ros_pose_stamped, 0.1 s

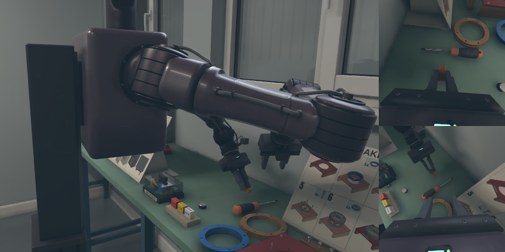R 502 -55 192, 27 51 -82, 90 -42 3, 46. L 540 130 47, 10 -61 -79, -99 -16 0, 17. Base. Camera -145 -774 498, 44 88 -20, 90 -44 2
right_pose: {position: {x: 0.5015, y: -0.0548, z: 0.1921}, orientation: {x: -0.802, y: -0.515, z: -0.263, w: 0.150}}
right_gripper: {position: 0.0455}
left_pose: {position: {x: 0.5396, y: 0.1296, z: 0.0471}, orientation: {x: 0.718, y: -0.615, z: 0.249, w: 0.211}}
left_gripper: {position: 0.0169}
base: {forward: 0.0000, left: 0.0000, turn_left: 0.000}

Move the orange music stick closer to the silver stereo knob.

right_pose: {position: {x: 0.4870, y: -0.0113, z: 0.1546}, orientation: {x: -0.728, y: -0.610, z: -0.243, w: 0.200}}
left_pose: {position: {x: 0.5159, y: 0.1431, z: 0.0383}, orientation: {x: 0.696, y: -0.639, z: 0.241, w: 0.220}}
left_gripper: {position: 0.0000}
base: {forward: -0.0002, left: 0.0002, turn_left: 0.000}
